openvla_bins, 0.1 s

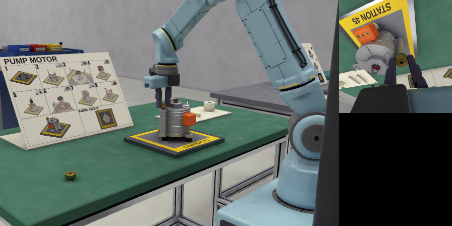R -10 -32 1220, -2 97 23, -75 14 -65, 24. Camera 382, 2 -97 -23

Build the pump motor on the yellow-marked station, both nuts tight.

128 128 128 128 128 128 139
